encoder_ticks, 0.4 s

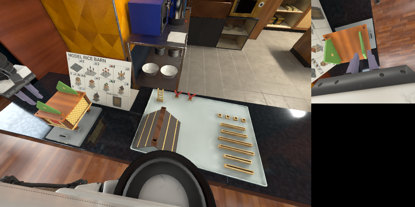R joints -105 102 81 77 80 101 121, 487 531 279, 0 -1 -100, -100 9 0, 24. Torso joints 665. Base. Head 8 52. Camera 244 10 650, 61 9 -79, 14 -99 0
857,3210,2971,2925,2954,3201,3421,24,665,0,0,2048,2139,2640

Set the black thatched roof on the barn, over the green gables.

823,3238,2939,3036,2905,3209,3222,24,665,0,0,2048,2139,2640
